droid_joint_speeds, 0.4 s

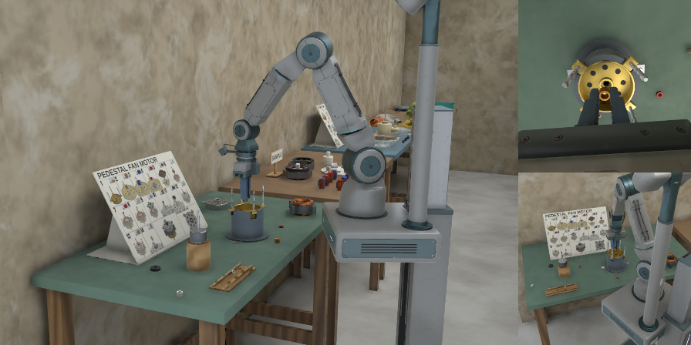R joints -11 21 -32 127 18 36 -12, 432 -115 961, 1 -1 -100, -38 -92 0, 14. Torso joints 549. Base. Camera 417 1822 1450, -2 -98 -21, -100 1 1

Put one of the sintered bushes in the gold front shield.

[0.03, 0.05, 0.03, 0.01, 0.05, -0.05, -0.04, 0.89, 0.000, 0.000, 0.000, 0.000]
